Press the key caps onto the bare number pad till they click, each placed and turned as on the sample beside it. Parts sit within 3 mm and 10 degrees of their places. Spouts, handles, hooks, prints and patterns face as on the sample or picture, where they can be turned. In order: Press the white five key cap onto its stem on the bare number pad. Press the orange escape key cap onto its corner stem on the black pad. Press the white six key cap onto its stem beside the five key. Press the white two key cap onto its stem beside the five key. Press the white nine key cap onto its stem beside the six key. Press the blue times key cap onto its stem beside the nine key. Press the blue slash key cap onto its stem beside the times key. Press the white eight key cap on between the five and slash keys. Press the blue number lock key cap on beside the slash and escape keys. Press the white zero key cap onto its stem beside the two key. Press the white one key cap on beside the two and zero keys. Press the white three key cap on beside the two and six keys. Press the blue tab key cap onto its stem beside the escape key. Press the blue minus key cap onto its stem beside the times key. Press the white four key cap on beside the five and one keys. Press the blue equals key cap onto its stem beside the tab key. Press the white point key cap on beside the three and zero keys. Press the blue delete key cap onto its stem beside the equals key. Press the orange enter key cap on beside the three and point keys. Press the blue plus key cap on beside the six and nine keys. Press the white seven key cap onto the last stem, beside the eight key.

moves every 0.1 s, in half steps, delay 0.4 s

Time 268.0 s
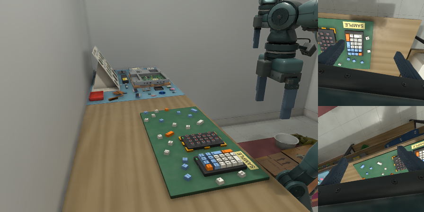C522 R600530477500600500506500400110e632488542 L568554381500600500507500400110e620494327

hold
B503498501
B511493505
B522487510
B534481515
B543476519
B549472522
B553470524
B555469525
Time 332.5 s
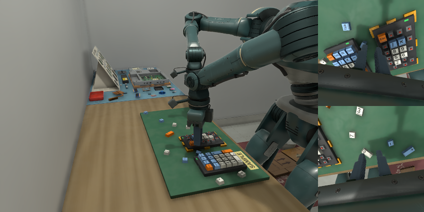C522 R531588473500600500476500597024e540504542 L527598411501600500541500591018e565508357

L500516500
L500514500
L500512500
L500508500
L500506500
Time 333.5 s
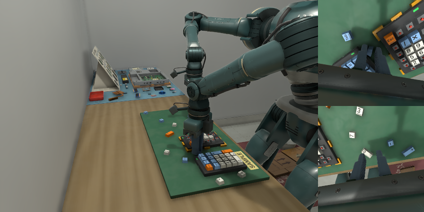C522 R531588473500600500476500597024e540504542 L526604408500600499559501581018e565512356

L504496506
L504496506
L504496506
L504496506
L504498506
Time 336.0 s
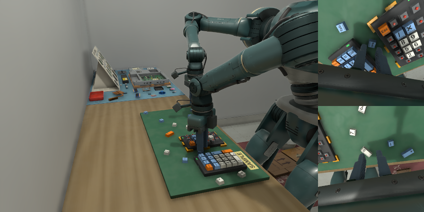C522 R533589473500600501466499594024e540504541 L531602409504600496559501581021e565511357

R514530497500470498500e493514488
R510518497500482498500e496508492
R504508500500492498500e498502496 L500500500500498500495
Re500502500 L500498500
R502500500500500500500 L500490500
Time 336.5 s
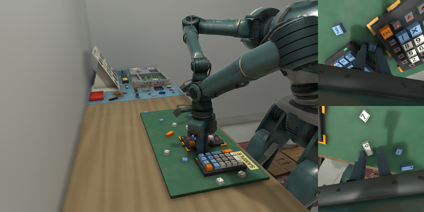C522 R539599471503600504427499568024e536508535 L531606409504600496560501580016e564512358

L500480500500498500500
L500466502500486500500
L500458506500470502500
L498464508500448502500
L499478510500426502500
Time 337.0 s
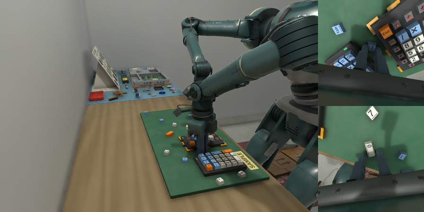C522 R540602471503600504421500562024e536510534 L531605409504600496559501581016e564511358

L497490514500408504500
L497498518500396504500e493490516
L497502522500390502500
L495502524500388502500
L495502524502388502500
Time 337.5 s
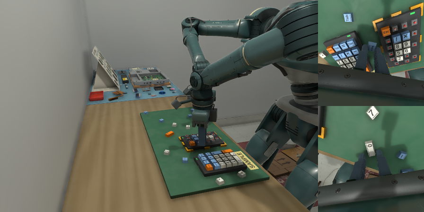C522 R540601471503600504421500562024e536510534 L531597411504600497533501594016e565507357

L497502524502390502500
L497502520504390500500
L497504518504394500500
L499504514504406498500e495490516
L499504512502424498500e497490512
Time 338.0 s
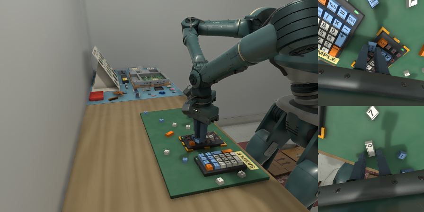C522 R540601471503600504421500562024e536510534 L530597416502600500439501579016e563505361

L498502508502448498500
L500502504502470500500
L500500502500486500500
hold
hold
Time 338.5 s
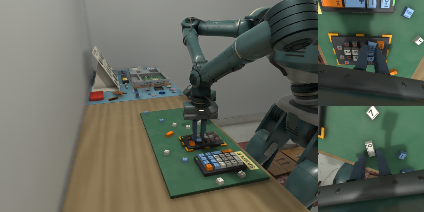C522 R540601471503600504421500562024e536510534 L529598421499600504400499491016e562503364

hold
hold
hold
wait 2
R500508500 L500506500
R500516500 L498512502
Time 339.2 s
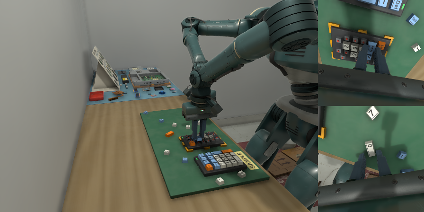C522 R540601471503600504421500562024e536510534 L529598422499600504403500477016e562503365

R500520500 L498514502
R498520500 L498510500
R498514500 L500508500
R500508500
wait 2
R500500500500498500488 L500500500500500500510
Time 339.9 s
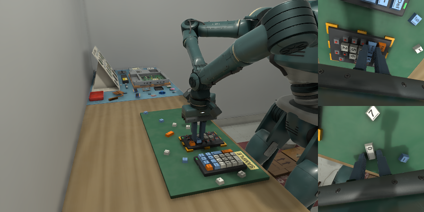C522 R540605471503600504421500562024e535512533 L529600422499600504403500477016e561505365

L500500500500500500504
hold
hold
R500498500
R500494500500500500495 L502498496498500500500
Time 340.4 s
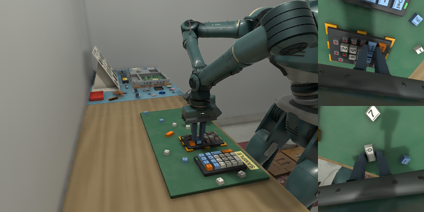C522 R540606471503600504421500561022e535513533 L529601422499600504403500477016e561505365

R500488500 L502496494496500498500
R500484500 L502496492494500498500
R500480500 L500498494494500498487
R500482500 L500498496
R500484500 L500500498498500500500
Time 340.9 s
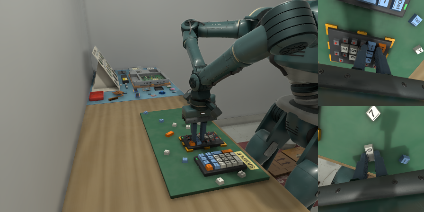C522 R540606471503600504421500561016e535512533 L529601422499600503403500477020e561505365

R500486500 L500504500
R500490500 L500508500
R500494500 L500510500
L500512500
hold
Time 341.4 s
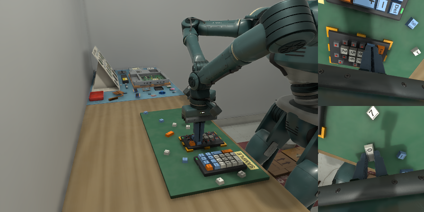C522 R540601471503600504421500561016e536510534 L529600420500600499403500477003e561504366

hold
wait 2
L500502500500502500500
L498494498500508500522
L492484496500524500500
R500496498 L484478495500542498500
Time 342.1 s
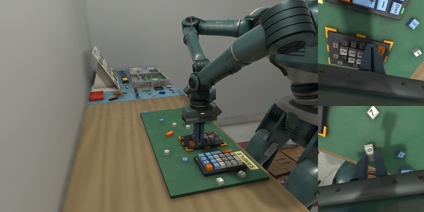C522 R540600471503600504421500561016e536509535 L529601421500600499403499477003e561505367

R502490492500496500500 L474486493500566498500
R503484480500488500500 L465496490500586498500
R506482460500476500500e484482461 L457500486500600498500
R509484441500464500500 L449500483502606496500
R512490421498452500500 L445502483502608496500
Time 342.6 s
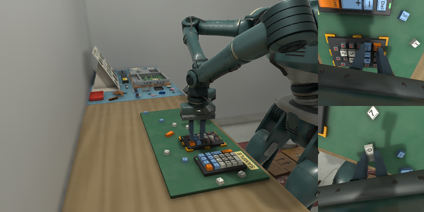C522 R540599471503600504421500561016e536509535 L527598420501600499400501501025e561504366

R515498407498444500500 L443506483502608498500
R517502399500438500500 L445508483502610498500
R516504397500436500500 L453510485504608498500
R513508409498444500500e497508408 L463512488504596498500
R510510429498456500500 L469512490502578498500
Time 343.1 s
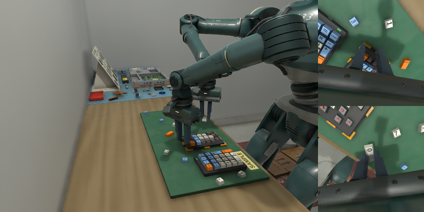C522 R543595456502600504405500533016e532507522 L514598415503600498442503582025e560511367

R507508452500470502500 L480510495502556498500
R504506470500482500500 L486506497502534500500
R501504486 L494504498500516500500
hold
hold
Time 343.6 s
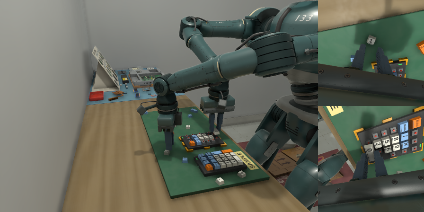C522 R547597432500600505401500483016e530509496 L503601412505600498524501597025e559519373

hold
hold
hold
L500498500
hold
L502498500500502500500
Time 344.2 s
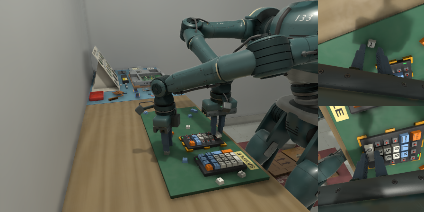C522 R547598429499600505402501478016e530510492 L502601411505600497534501594025e558520375

hold
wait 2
R500504500 L500510500
R500510500500498502500 L500518500
R500514500 L500520500
R500512500 L500520500
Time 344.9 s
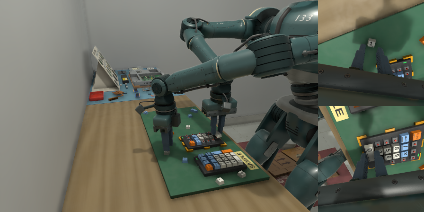C522 R547598429499600505402500478016e530510492 L502601411505600497535501594025e558520374

R500508500 L500516500
R500504500 L500508500
R500502500 L500502500
R500500500500500500510 L500500500500502500488
R500500500500500500504 L500500500
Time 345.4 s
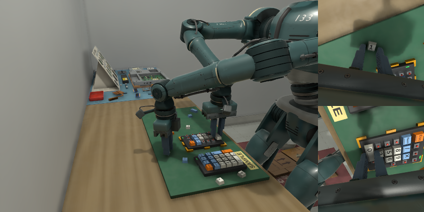C522 R547600429499600505403500477016e530512491 L502606411505600497535501594025e558523376

hold
L500500500500500500495
hold
hold
hold
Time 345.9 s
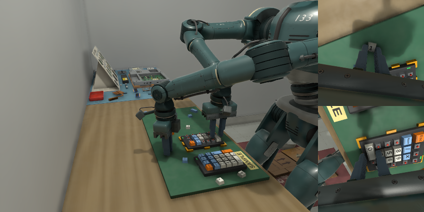C522 R547601429499600505403500477020e530512491 L502606411505600497536501593016e559523376

R500498498498500498500 L500494500
R500496494494500498500 L500488500
R502496494492500498500 L500482500
R502498494494500498487 L500482500
R502498494496500498500 L500482500
R500500498498500500500 L502484500
R500504500 L500486500
R500510500 L500490500
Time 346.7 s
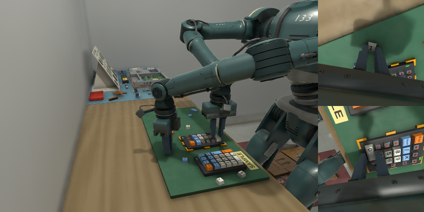C522 R547600429499600501403500477020e530512493 L502604411505600497536501593015e559522375

R500512500 L500494500
R500512500 L500496500
hold
hold
hold
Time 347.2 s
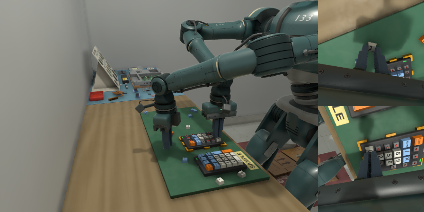C522 R547601428500600500403500477004e530513493 L502600411505600497536501593015e559519374

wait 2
R500508500500500500521
R500504502
R502498504
R503492514
R493484524
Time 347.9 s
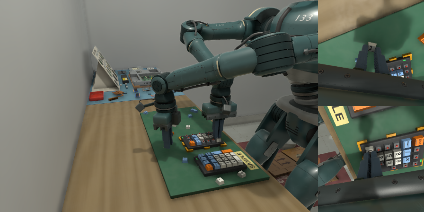C522 R547601428500600500403500477004e530513493 L502599411505600497536501593015e559519374

R486480541
R481478555 L502500500
R476474573 L510492503500496500500
R471472590 L520484505500492500500
R465474602e520468605 L539480510500484500500e509468475
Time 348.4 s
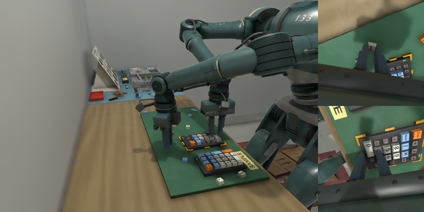C522 R546599432500600499403499477025e530512496 L502599411505600497536501593015e559519374

R464476608 L559484517500476500500
R467478602 L583490524500466500500
R471482590 L602498529500460500500
R478488571 L610502530500458498500
R483490553 L606504530502458498500
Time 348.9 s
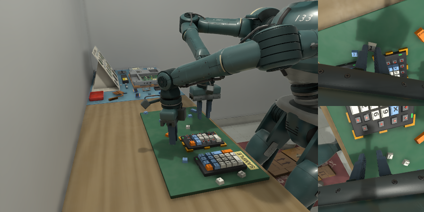C522 R538592455499600499403499477025e531505519 L509596413505600498527501596015e559515370

R486494537 L589508525500462498500
R491496523 L573512520500470498500
R497498510 L549510513500480500500
L528506506500488500500
L512502503
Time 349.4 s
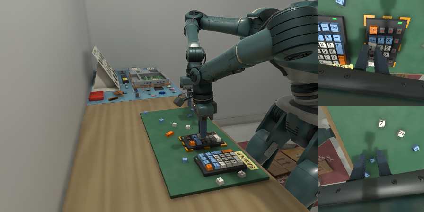C522 R531588475499600499403499477025e540502542 L535596421505600500491500600015e563507362

L504502502
hold
hold
L500506500
L500510502
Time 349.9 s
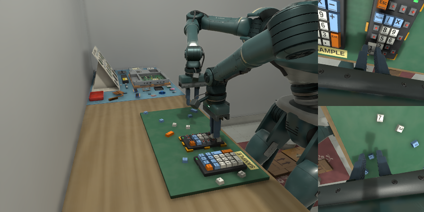C522 R530587477499600500403499477025e542502545 L545598424505600500477501597015e563507361

L500512502
L500512502500498500500
L500510500
L500506500500500500510
L500502500500500500504
hold
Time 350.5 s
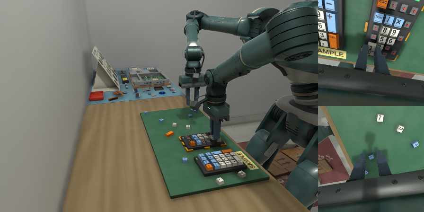C522 R530587477499600500403499477025e542502545 L545599424505600500478501597015e562508362

hold
hold
L498498500500500502500
L494496498500500504500e500488502
L492496498498500506500
L494498498498500508500
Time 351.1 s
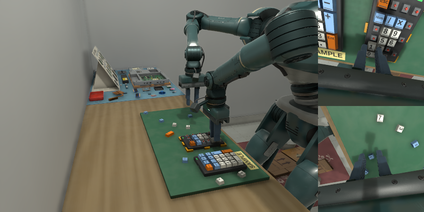C522 R530588477499600500403499477025e542502545 L545601424505600500477501597019e562509362

hold
hold
L498500500
L498500500500500500488
hold
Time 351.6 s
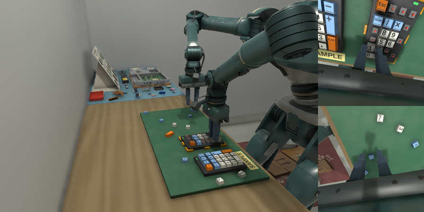C522 R530588477499600500403499477025e542502545 L543600424500600500477500597019e562507363

hold
hold
L500502500
L500506500
L500510500
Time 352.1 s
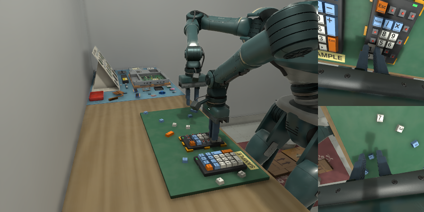C522 R530588477499600500403499477025e542502545 L543600424500600500477500597008e562507363

L500512500
L500512500
hold
hold
R492502496500490500500 L500504500500502500500
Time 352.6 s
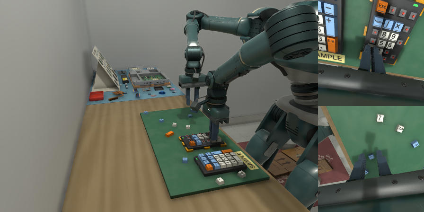C522 R531587477499600500403499477025e542502545 L543601424500600500477500597005e562507363

R482504493500478500500 L498494498500506500520
R469510488502460502500e487496479 L492484492500520500500
R459518480502442502500e480498467 L483476485498534500500
R444532473502422504500e473508453 L473484475498552500500
R434544470504410504500 L464494470498570498500
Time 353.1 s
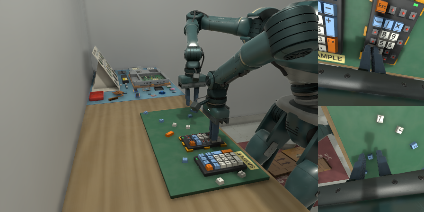C522 R529588476499600500404499472025e542502544 L543601424500600500478500598005e562507363

R438546471504414504500 L454500460498588498500
R451540477502428504500 L447502453498600498500
R465528484502452502500 L443502449498606498500
R479518491502470502500 L439504449496608498500
R490508497 L443508453496604498500e502508496
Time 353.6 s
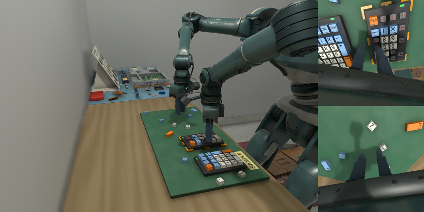C522 R516596470497600502441500420025e536504534 L536597418500600498525502597025e564505360

R496502500500496500500 L452512457498596498500
R500500500 L460512464498582498500
L469512474498566498500
L479510483498544498500
L487506489498526500500
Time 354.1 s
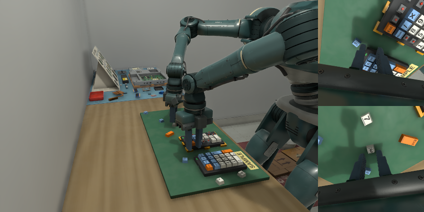C522 R509602467495600502470500405025e533509527 L523598405500600495590502543025e565509357

L494504494500514500500
hold
hold
hold
R500508500 L510490495
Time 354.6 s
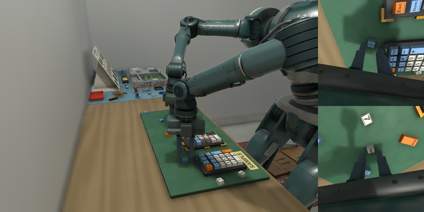C522 R509602467495600502470501405025e533509527 L515601399499600494600500490025e565512356

R500516500 L519480489
R500520498 L535462480
R500520498 L555448471502500500500
R500514500 L576448460504500500500
R500508500500500500488 L591458451504500498500
L597474447504500498500e574470426
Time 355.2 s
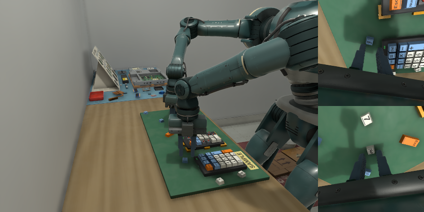C522 R509603467496600502470501405025e533510527 L517599397499600494599500489025e566511354

L595488449504500498500
L582496458
R500496500 L564500466502500498500
R502490500500498500495 L543500476
R506480496 L527500485
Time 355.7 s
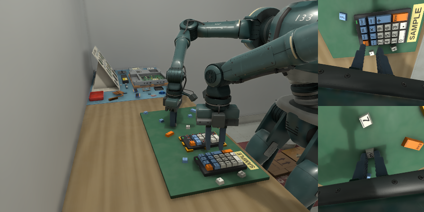C522 R509607467496600502470501405016e533512526 L538588387499600497599501489025e582501336

R513466487500494500500
R523456475500488500500e500470494 L504502500
R536460460500482500500e495474478
R549472445500476500500e492480468
R562488431500468500500e487492447
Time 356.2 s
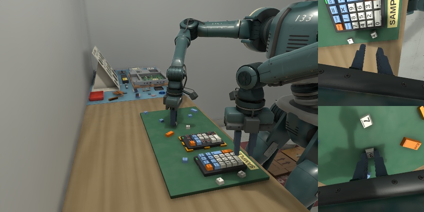C522 R510604466495600502471500404016e533511526 L554587379500600499599500489025e596500326

R572498422500464500500e486500435
R572504422500464500500e488502429
R566508428500466500500
R555508439498472500500
R544508454498478500500
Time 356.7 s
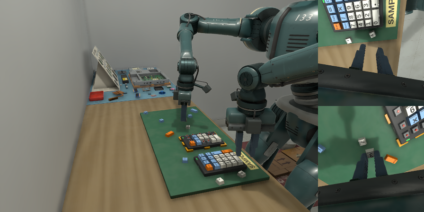C522 R521596454495600501490500400016e531505519 L554587379500600499599500489025e596500326

R528506468500486500500
R515504481500492500500
R506504492
R502502498
hold
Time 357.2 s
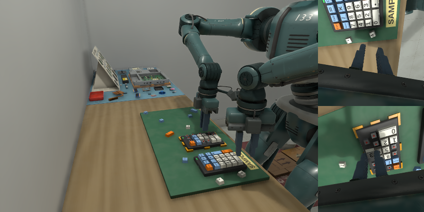C522 R538597436494600499519500402016e530507502 L554587379500600499599500489025e596500326

hold
R500504500
R500510500500498500500
R500514500
R500512500
R500508500
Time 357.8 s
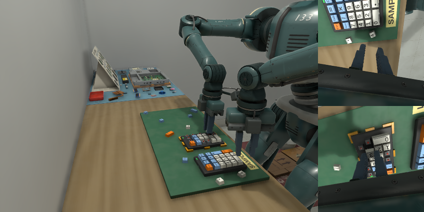C522 R540598434494600498522500402016e530508499 L554587379500600499599500489025e596500326

R500504500500500500510
R500502500500500500504
R500500500500500498500
R502498500500500496500
R506496502502500496500
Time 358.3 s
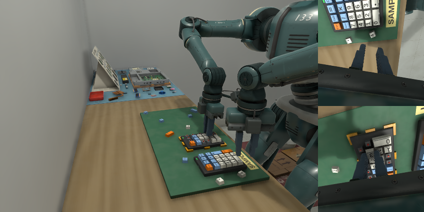C522 R540601434495600498523500403016e530509499 L554587379500600499599500489025e596500326

R508496502502500494500
R506498502502500494500
hold
R500500500500500498500
hold
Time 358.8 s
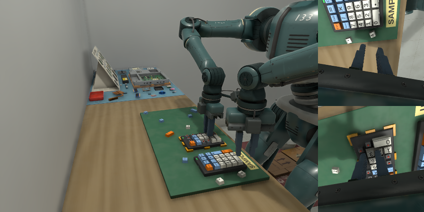C522 R540601434497600499523500403020e529510499 L554587379500600499599500489025e596500326

R500500500500500500487
hold
hold
hold
R500502500
